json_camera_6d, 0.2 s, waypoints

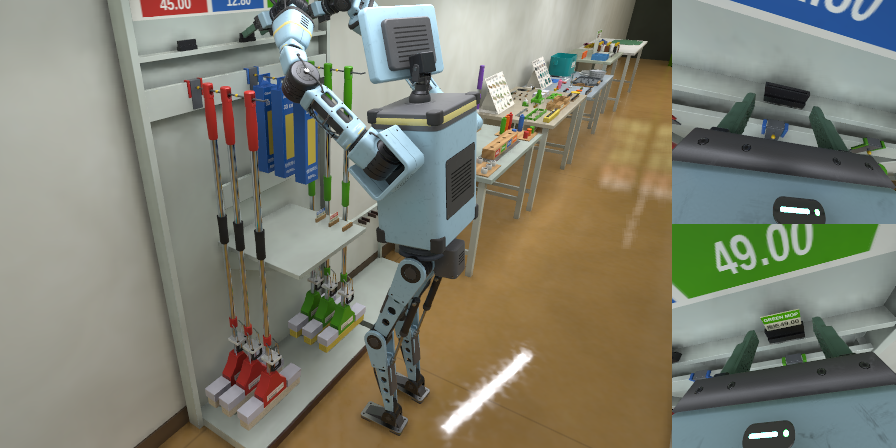R -127 -804 1890, -76 8 65, 58 -38 72, 76. L -287 -675 1702, -72 16 67, 58 -38 72, 76. Base. Camera 961, 0 -89 -46
{"right": {"position": [-0.127, -0.804, 1.890], "rotation": [-0.304, -0.923, -0.237, 0.579, -0.377, 0.723], "gripper": 0.076}, "left": {"position": [-0.287, -0.675, 1.702], "rotation": [-0.373, -0.910, -0.182, 0.582, -0.382, 0.718], "gripper": 0.076}, "base": [0.000, 0.000, 0.000]}

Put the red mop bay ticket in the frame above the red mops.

{"right": {"position": [-0.084, -0.801, 1.878], "rotation": [-0.342, -0.915, -0.214, 0.561, -0.381, 0.735], "gripper": 0.076}, "left": {"position": [-0.262, -0.667, 1.665], "rotation": [-0.379, -0.911, -0.162, 0.596, -0.375, 0.710], "gripper": 0.076}, "base": [0.000, 0.000, 0.000]}
